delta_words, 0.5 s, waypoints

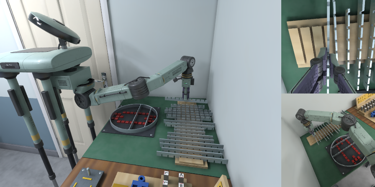R 271 487 962, 0 100 0, -31 0 -95, 4. Base. Camera 1444, -3 41 91, 100 7 0

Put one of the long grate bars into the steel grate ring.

R left 147 up 4 near 55 cw 36 close 4 B500500500
